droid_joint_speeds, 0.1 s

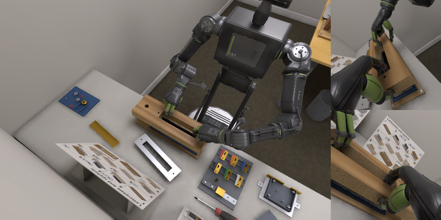R joints 14 24 -22 131 1 -85 32, 472 -177 114, 31 -1 -95, 95 -1 31, 36, tips 15 21 124, 23 72 125, 6 72 126, -10 43 56, -22 41 51. L joints 56 22 -48 77 90 -76 -53, 519 21 117, 0 -19 -98, 2 98 -19, 43, tips 15 -18 124, 24 -76 125, 6 -76 125, -10 -43 56, -22 -42 51. Torso joints 468. Base. Camera 1005 94 1007, -49 -28 -83, -54 84 3

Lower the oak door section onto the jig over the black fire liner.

[-0.12, 0.01, -0.02, -0.06, -0.07, 0.16, 0.03, 0.77, 0.000, 0.000, 0.000, 0.000, 0.000, 0.000, 0.000, 0.000, 0.000, 0.000, 0.000, 0.000, 0.000, 0.000, 0.000, -0.07, -0.01, -0.01, -0.04, -0.02, 0.05, -0.08, 0.70, 0.000, 0.000, 0.000, 0.000, 0.000, 0.000, 0.000, 0.000, 0.000, 0.000, 0.000, 0.000, 0.000, 0.000, 0.000, 0.000, 0.000, 0.000, 0.00]
